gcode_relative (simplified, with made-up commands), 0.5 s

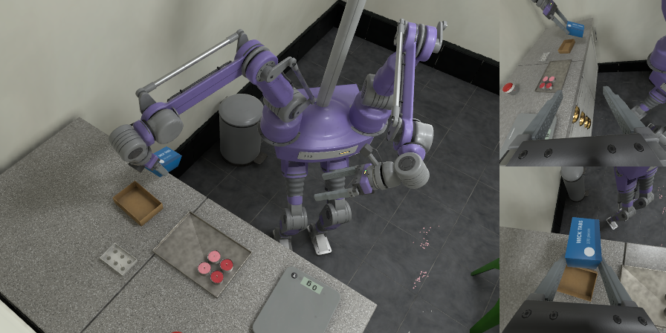R 194 -633 143, -38 18 -91, 65 75 -13, 58. L 380 -178 208, -33 -74 -58, -84 52 -19, 80. Camera 1020 -533 1172, -60 14 -79, 17 98 4

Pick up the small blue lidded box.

T1 G91 G1 X28.3 Y43.2 Z-4.2 A3.3 B-6.1 C-19.6 S53.4
T2 G91 G1 X-5.2 Y-58.1 Z-3.8 A-0.8 B3.9 C-4.0 S80.0
